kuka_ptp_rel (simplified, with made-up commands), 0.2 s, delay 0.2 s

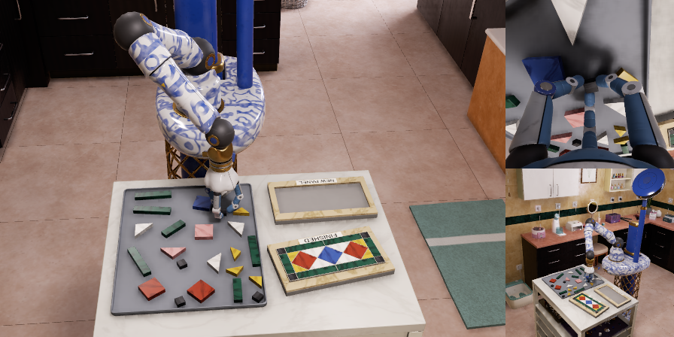R joints -142 -51 -122 122 -65 46 21, 439 59 840, 0 1 -100, 76 65 1, 21, tips 0 -19 146, 16 10 146, -16 9 146. Torso joints 548. Base. Camera 1767 33 2001, -79 6 -61, 7 100 1

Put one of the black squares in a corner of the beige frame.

PTP_REL {A1 0.31, A2 1.27, A3 1.51, A4 -0.05, A5 1.75, A6 1.42, A7 -0.06}
GRIP(7.1)
